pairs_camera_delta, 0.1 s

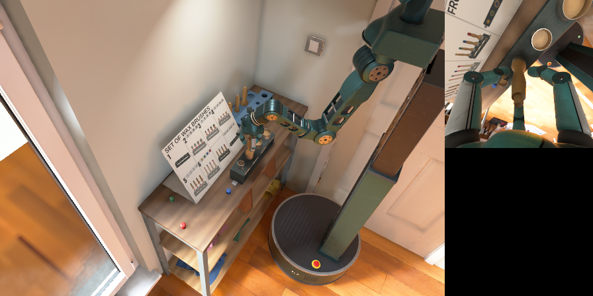R 123 -18 1413, 0 64 77, 91 31 -26, 37, tips 0 -27 152, 23 13 152, -23 13 152. Base. Camera 1233, 1 -64 -77

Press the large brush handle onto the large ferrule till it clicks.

position x=+0 y=-27 z=-32 rotation rx=+0.0 ry=+0.0 rz=-0.1 grip=+1 thumb thumb_x=+0 thumb_y=+0 thumb_z=+0 index index_x=+0 index_y=+1 index_z=+0 middle middle_x=-1 middle_y=+1 middle_z=+0 | base forward=+0 left=+0 turn_left=+0.0
